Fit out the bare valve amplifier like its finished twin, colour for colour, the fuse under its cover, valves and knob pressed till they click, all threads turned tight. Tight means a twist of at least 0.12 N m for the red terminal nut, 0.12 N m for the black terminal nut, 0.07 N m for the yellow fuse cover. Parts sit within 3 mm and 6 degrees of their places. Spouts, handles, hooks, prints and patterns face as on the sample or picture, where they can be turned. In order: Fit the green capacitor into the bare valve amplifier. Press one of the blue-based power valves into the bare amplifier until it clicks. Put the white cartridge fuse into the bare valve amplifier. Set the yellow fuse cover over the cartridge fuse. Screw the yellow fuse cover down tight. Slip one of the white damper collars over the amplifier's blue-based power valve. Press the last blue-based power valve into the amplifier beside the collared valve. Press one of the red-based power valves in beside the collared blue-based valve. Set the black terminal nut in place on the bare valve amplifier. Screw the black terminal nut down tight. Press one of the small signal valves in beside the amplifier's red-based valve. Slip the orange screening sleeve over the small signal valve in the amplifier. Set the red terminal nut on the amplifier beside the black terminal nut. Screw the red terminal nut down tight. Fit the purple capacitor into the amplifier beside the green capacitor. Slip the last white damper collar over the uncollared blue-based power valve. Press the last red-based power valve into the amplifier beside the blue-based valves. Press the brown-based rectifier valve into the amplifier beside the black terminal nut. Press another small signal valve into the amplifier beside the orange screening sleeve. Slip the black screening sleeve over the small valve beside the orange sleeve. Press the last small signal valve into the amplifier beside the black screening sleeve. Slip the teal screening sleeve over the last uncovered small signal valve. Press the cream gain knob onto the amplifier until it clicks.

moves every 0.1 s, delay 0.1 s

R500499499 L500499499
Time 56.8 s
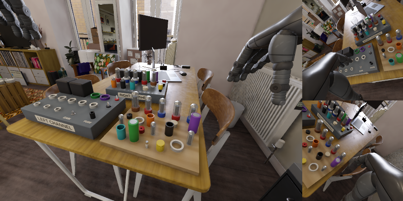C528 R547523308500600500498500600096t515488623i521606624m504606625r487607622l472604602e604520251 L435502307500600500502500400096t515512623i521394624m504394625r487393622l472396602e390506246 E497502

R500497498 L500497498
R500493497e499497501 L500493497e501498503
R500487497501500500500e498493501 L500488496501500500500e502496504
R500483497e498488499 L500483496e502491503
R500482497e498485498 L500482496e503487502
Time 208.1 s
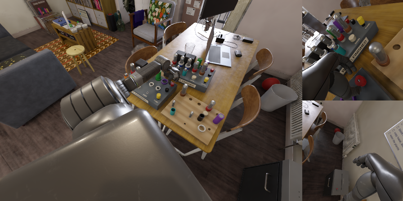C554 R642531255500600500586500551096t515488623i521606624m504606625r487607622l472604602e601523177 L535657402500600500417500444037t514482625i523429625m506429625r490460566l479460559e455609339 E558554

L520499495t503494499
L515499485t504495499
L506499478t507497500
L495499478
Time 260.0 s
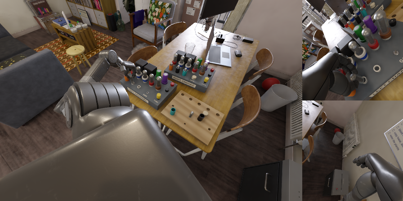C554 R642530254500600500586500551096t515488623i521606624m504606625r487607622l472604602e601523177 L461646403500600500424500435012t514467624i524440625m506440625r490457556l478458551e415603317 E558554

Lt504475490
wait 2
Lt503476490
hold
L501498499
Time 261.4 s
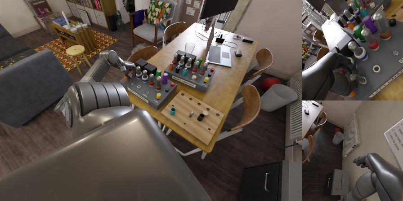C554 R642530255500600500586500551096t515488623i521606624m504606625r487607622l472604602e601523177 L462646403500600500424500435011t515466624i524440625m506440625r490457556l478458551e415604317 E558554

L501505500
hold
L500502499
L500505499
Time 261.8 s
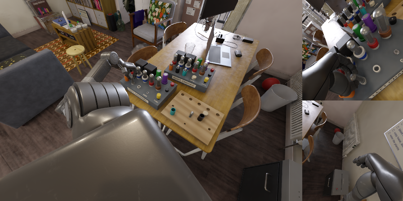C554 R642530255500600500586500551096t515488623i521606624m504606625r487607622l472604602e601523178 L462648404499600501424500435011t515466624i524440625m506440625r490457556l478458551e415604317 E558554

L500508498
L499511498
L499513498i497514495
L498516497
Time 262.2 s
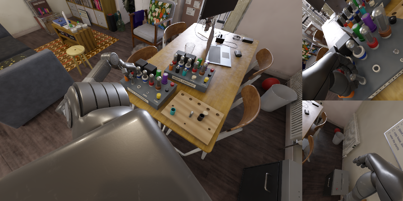C554 R642530255500600500586500551096t515488623i521606624m504606625r487607622l472604602e601523178 L462649404499600502424501435011t515466623i524440625m506440625r490457556l478458551e416605318 E558554

L498516497t504474490m499513494
Lt504473489m499514494
L498516498t504472488m500514493
Lt504472488m500514493
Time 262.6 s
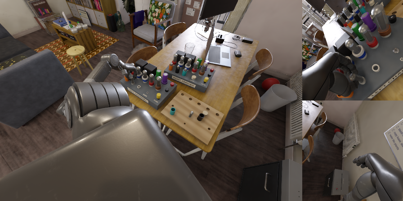C554 R642531255500600500586500551096t515488623i521606624m504606625r487607622l472604602e601523179 L462650405500600503424502435011t514466623i524441625m505441625r490457556l478458551e416605318 E558554

Lt504471487
Li497514494m499515493
L499512498t502485495i498507498m500508497
L500505499499500500500t500501500i500500501m501500500
L500501499500500500500i500499500m500499500
L500500499t500501500i500499500m500499500
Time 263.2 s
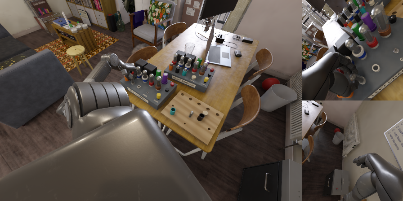C554 R642531255500600500586500551096t515488623i521606624m504606625r487607622l472604602e601523178 L462650404500600503424502435014t514468623i525439626m506439625r490457556l478458551e416605317 E558554

Lt500501500i500498499m500498500
L500499499t500502500i500497500m500497500
L501493499t500507500i500492500m500493500r500500503l500502502
L501482499t500506501i499493500m500493500r500501504l501502503
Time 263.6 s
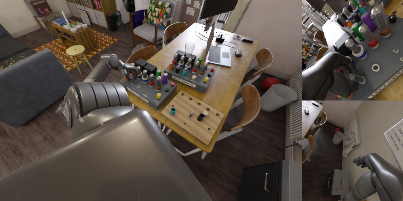C554 R642530255500600500586500551096t515488623i521606624m504606625r487607622l472604602e601523178 L462650403500600503424502435019t514470623i525436625m506436625r490457556l478458551e416605316 E558554

L502468499t501505501i499494500m500494500r500503505l500502506
L504456497t501508501i499493501m500492501r500502505
L512450492500501500500i500494500r500501505
L523451486500502500500t500505500i500496500m500496500r500499503l501500502
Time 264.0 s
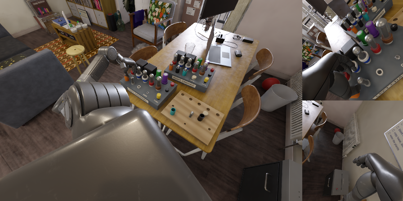C554 R642530255500600500586500551096t515488623i521606624m504606625r487607622l472604602e601523177 L463636403500600503424502435037t515479624i524427626m506427625r490460562l478461557e414602317 E558554

L534463480499503500500r500500502l501500502
L543477474499504500500r500500502
L548492471499505500500
L549502470500505500500
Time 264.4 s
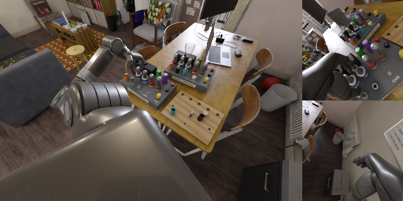C554 R642530254500600500586500551096t515488623i521606624m504606625r487607622l472604602e601523177 L477624394500600503421501438043t515482624i524425625m506424625r490460566l479461559e413599320 E558554

L550507470500505500500
L549509470499504500500
L549510470499504500500
L549511470500504499500
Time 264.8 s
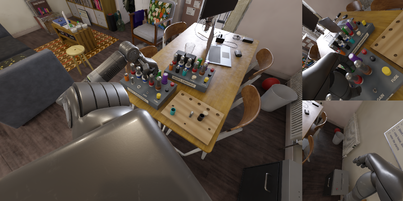C554 R642530255500600500586500551096t515488623i521606624m504606625r487607622l472604602e601523178 L496627381499600502418500443043t515482624i524425625m506424625r490460566l479461559e416601323 E558554

L549511471500505499500
L548511471500505499500
L549510470499505500500
L548510470499504500500
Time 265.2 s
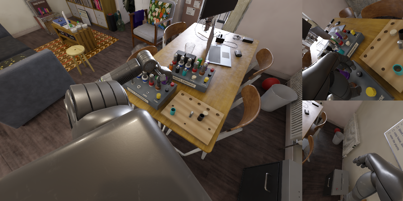C554 R642531255500600500586500551096t515488623i521606624m504606625r487607622l472604602e601523178 L516632369500600502414501449043t515482624i524425625m506424625r490460566l479461559e424603328 E558554

L549510470500504500500
L549511470500505499500
L549511469499505499500
L548511470499504499500
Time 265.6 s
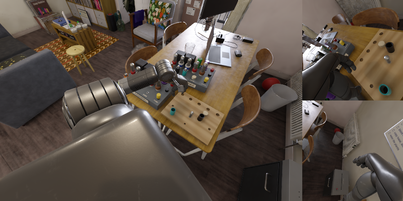C554 R642531255500600500586500551096t515488623i521606624m504606625r487607622l472604602e601523178 L535636357500600501411500454043t515482624i524425625m506424625r490460566l479461559e438609333 E558554

L548512469500504500500
L548513470500505500500
L547515471500505500500
L545519472500504499500
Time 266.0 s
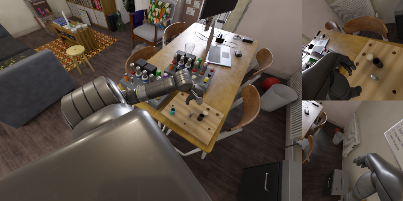C554 R642531255500600500586500551096t515488623i521606624m504606625r487607622l472604602e601523178 L554642345499600500408499460043t515482624i524425625m506424625r490460566l479461559e456617331 E558554

L539523475500503499500
L530527480499503499500
L519525488
L508520494
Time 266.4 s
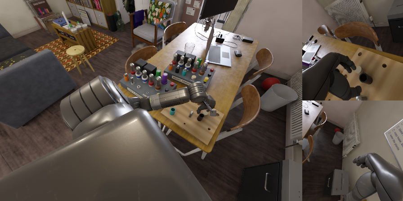C554 R642531255500600500586500551096t515488623i521606624m504606625r487607622l472604602e601523178 L569652335500600500407499464043t515482624i524425625m506424625r490460566l479461559e469622325 E558554

L502512498
hold
L499500500
hold
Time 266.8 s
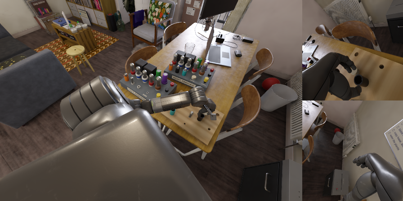C554 R642531255500600500586500551096t515488623i521606624m504606625r487607622l472604602e601523178 L571656334500600500407500464043t515482624i524425625m506424625r490460566l479461559e471623322 E558554

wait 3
L498499500
L497499500
L498499500
L499499500
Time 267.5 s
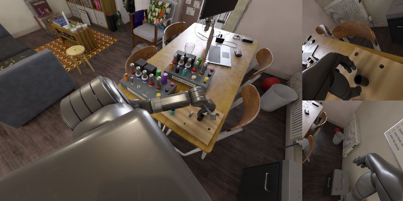C554 R642531255500600500586500551096t515488623i521606624m504606625r487607622l472604602e601523178 L570657335500600500407500464043t515482624i524425625m506424625r490460566l479461559e470623323 E558554

hold
hold
L499505500
L499510500
L499515499
